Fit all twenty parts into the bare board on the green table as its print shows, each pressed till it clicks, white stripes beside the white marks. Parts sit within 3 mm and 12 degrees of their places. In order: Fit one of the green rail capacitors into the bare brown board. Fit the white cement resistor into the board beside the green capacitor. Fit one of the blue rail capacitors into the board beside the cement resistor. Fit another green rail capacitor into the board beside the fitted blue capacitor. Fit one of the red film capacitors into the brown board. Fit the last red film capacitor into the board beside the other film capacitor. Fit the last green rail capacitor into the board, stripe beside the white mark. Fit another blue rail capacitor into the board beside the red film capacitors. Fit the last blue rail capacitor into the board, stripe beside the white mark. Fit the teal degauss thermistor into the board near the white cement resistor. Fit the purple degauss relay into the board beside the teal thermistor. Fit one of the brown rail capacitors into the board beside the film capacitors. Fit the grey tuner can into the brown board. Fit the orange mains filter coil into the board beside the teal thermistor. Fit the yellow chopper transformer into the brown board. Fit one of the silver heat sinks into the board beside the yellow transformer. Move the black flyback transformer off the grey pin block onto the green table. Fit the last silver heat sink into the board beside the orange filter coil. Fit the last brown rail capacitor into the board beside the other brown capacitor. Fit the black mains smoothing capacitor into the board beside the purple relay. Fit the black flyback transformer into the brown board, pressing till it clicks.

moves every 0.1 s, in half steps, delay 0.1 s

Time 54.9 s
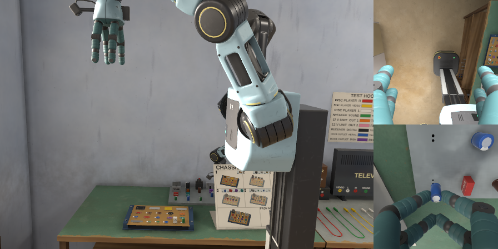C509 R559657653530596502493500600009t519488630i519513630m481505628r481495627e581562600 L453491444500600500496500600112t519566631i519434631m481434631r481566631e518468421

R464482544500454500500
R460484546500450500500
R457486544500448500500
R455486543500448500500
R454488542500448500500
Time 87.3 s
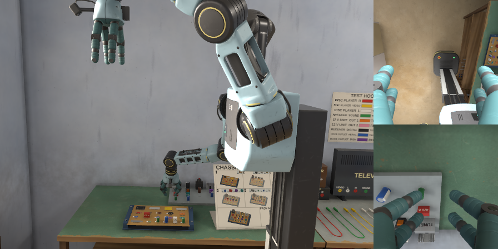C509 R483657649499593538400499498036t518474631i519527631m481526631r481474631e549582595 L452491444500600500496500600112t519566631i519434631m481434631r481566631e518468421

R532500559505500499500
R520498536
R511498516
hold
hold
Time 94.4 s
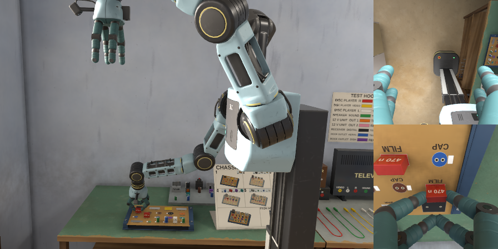C509 R446659603497591541400498497019t518483629i519519631m481505626r481495626e521588575 L453491444500600500496500600112t519566631i519434631m481434631r481566631e518468421

R503518502
hold
Rt501535479i500451460
hold
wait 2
R503508499
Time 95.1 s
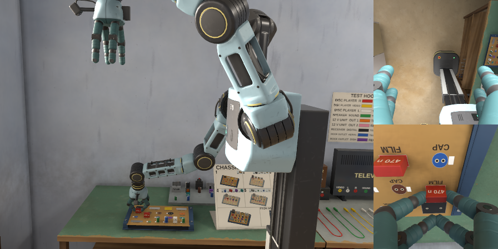C509 R446660603497591541400498497019t518483629i519518630m481505626r481495626e521588575 L453491444500600500496500600112t519566631i519434631m481434631r481566631e518468421

R503500499t500527485i500459473m500473479r500527479
R503498499t500510496i500484494m500490494r500510494
R503498499t500499500i500501500m500501500r500499500
R503496499t500497500i500503500m500503500r500497500
R503494499t500496500i500505500m500504500r500496500
R503484499t500494501i500506500m500512503r500488503
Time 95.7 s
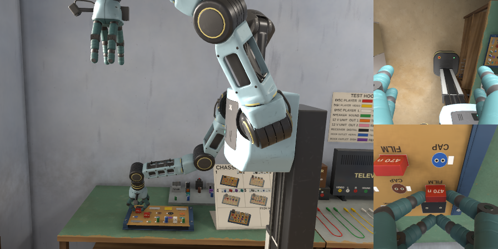C509 R446659603497591541400498497024t518480630i519521631m481507626r481493626e521588575 L452491444500600500496500600112t519566631i519434631m481434631r481566631e518468421

R504472500i500504500m500514504r500486504
R515462514500504500500t500498501i500501500m500513504r500487504
R529462529498510499500r500491503
R549472551497520501500m500505501
R565484567496530500500t501504501i500496501m500498501r500502501
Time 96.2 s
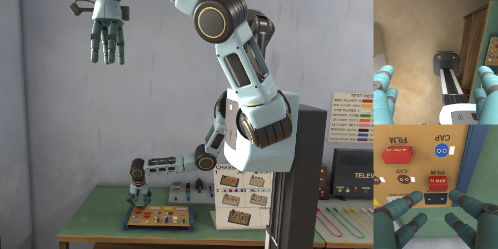C509 R447655604498591541400498498034t518475631i519525631m481521630r481479630e524588577 L452491444500600500496500600112t519566631i519434631m481434631r481566631e518468421

R577494582495538501500
R583502587493544500500t500505500i500496500
R587506592493546500500t500504499i500494499m500495499r500506499
R588510590493546500500t500510497i500485495m500486495r500515495
R588512590495546501500t500501500i500499500m500500501r500500499
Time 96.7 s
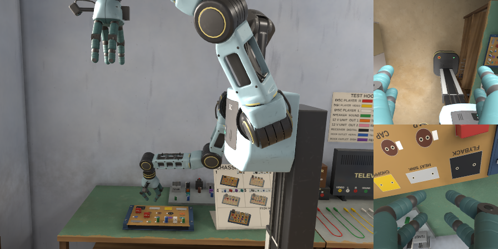C509 R462653621507593536403498524024t519480631i519520631m481520631r481481631e531588583 L452491444500600500496500600112t519566631i519434631m481434631r481566631e518468421

R588512590495546501500t500498501m500503501r500496501
R587512588495546501500
R584512586495544501500
R576512576496540502500t500499500
R567510566496534502500m500501500
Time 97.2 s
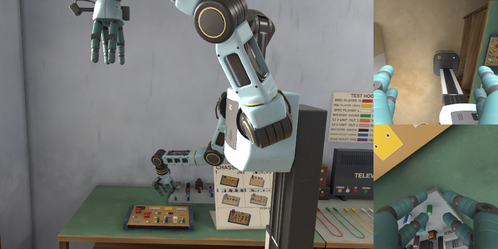C509 R479656639517595527416500554021t519481631i519519631m481518631r481481631e535585588 L452491444500600500496500600112t519566631i519434631m481434631r481566631e518468421

R555506552497528501500
R542502539499520502500
R525500524
R514500511500506500500
hold
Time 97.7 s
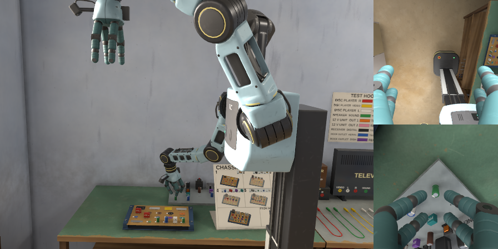C509 R490658650520596521427500569022t519481631i519519631m481519631r481481631e535583592 L452491444500600500496500600112t519566631i519434631m481434631r481566631e518468421

hold
hold
R508502502
R514508508
R515518509
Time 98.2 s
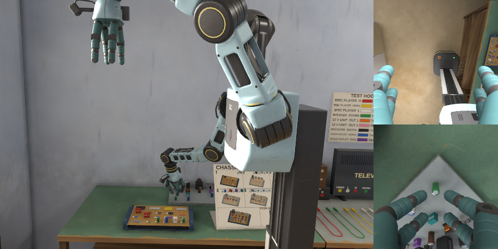C509 R491658651521596521428500569022t519481631i519519631m481519631r481481631e535583592 L452491444500600500496500600112t519566631i519434631m481434631r481566631e518468421

R509524508
R505526503
R503522499
R504514498
hold
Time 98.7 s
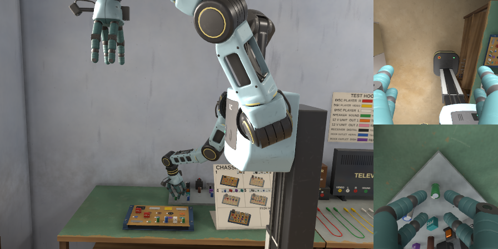C509 R492663653521596521428500569022t519481631i519519631m481519631r481481631e533582593 L452491444500600500496500600112t519566631i519434631m481434631r481566631e518468421

hold
R501500498t500505500i500496500m500495500r500505500
hold
Rt500505500i500495500r500505500
Rt500504500i500496500m500496500r500504500
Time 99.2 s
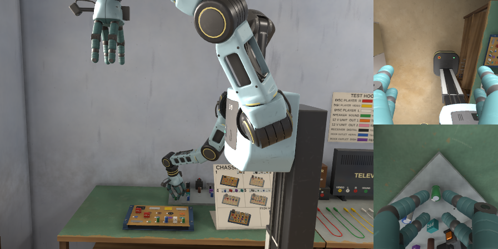C509 R492664653521596521428500569015t519485631i519516631m481516631r481484631e532582593 L452491444500600500496500600112t519566631i519434631m481434631r481566631e518468421

Rt500504499i500494498m500494498r500507498
Rt500501500i500498500m500498500r500502500
Rt500505498i500492497m500493497r500508497
Rt500510496i500485494m500487494r500514494
Rt500515493i500478489m500481490r500519490
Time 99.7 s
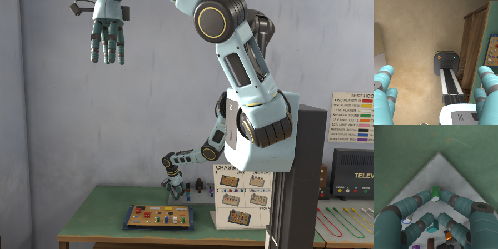C509 R492664653521596521428500569009t519488631i519513631m481509629r481492629e532582593 L452491444500600500496500600112t519566631i519434631m481434631r481566631e518468421

Rt500515493i500477488m500483491r500517490
Rt500516493i500476488m500483491r500517490
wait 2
R501484498
R500470496
R498466485500494500500
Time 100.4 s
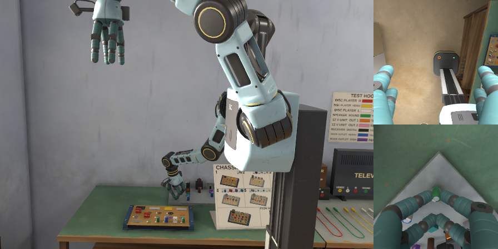C509 R492663653521596521428500569006t519489630i519512630m481506628r481495628e533582593 L452491444500600500496500600112t519566631i519434631m481434631r481566631e518468421

R492470472500486500500
R488480465500474500500
R486486466500464500500
R486490466500456500500
R483492466500452500500
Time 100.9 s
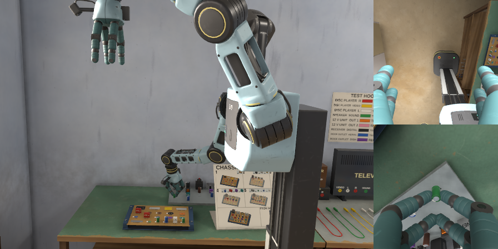C509 R490658648517595524419500558006t519489630i519512630m481506628r481495628e539584591 L452491444500600500496500600112t519566631i519434631m481434631r481566631e518468421

R484492465500450500500
R484494465500450500500
R485494463500450500500
R483494462499450502500
R482494464499450502500
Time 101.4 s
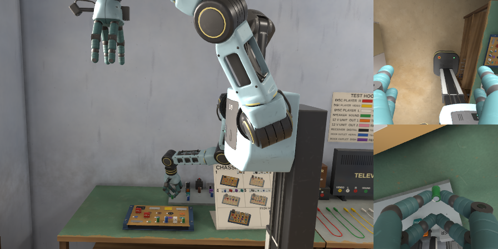C509 R486657641508595529404500527006t519489630i519512630m481506628r481495628e546585590 L452491444500600500496500600112t519566631i519434631m481434631r481566631e518468421

R482494464499450502500
R482494464500450500500
R483494462500450500500
R483494462500450500500
R483494462500450500500
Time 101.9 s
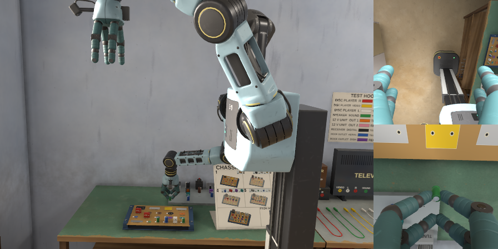C509 R482656634497595530400500492006t519489630i519512630m481506628r481495628e552584590 L452491444500600500496500600112t519566631i519434631m481434631r481566631e518468421

R484496460500450500500
R483496459500450500500
R483496459498450499500
R482494461500450500500
R483494459499450502500e512490507
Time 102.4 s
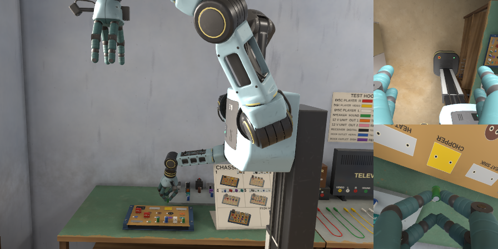C509 R478656627489595528408500461006t519489630i519512630m481506628r481495628e556582592 L452491444500600500496500600112t519566631i519434631m481434631r481566631e518468421

R484496460499450502500
R485496458499450502500
R485496458500450500500
R484494457500450500500t500515493i500475487m500483491
R484496457500450500500
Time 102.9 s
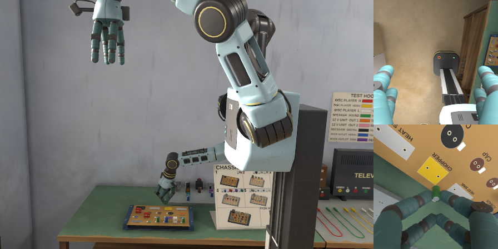C509 R474655618479595521430500429006t519489630i519512630m481506628r481495628e558580595 L452491444500600500496500600112t519566631i519434631m481434631r481566631e518468421

R485494458500450500500
R486496457498450499500
R486496457500450500500
R486496457500450500500
R486496457499450502500
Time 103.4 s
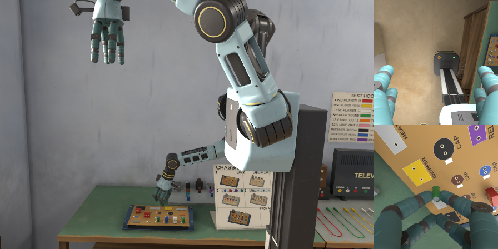C509 R471655609473595513459501409006t519489630i519512630m481506628r481495628e558577598 L452491444500600500496500600112t519566631i519434631m481434631r481566631e518468421

R486494457500450500500
R487496455498450499500
R486494457498450499500
R489496456497450501500e485490514
R489496456499450502500e484492511
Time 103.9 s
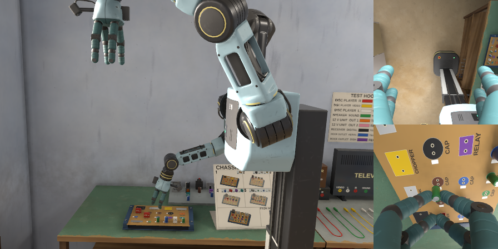C509 R468654600471596503492500400006t519489630i519512630m481506628r481495628e555574602 L452491444500600500496500600112t519566631i519434631m481434631r481566631e518468421

R489496456500450500500e482494510
R489494456500450500500
R489496456500448500500
R491496457500450500500
R491496457500450500500
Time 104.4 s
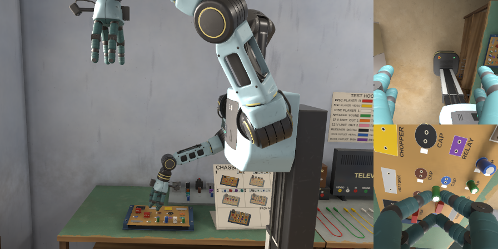C509 R465654591472596492528500404006t519489630i519512630m481506628r481495628e552572605 L452491444500600500496500600112t519566631i519434631m481434631r481566631e518468421

R491496457500450500500
R493496458499450502500
R493496458499450502500
R493496461498454499500
R495498466498460499500
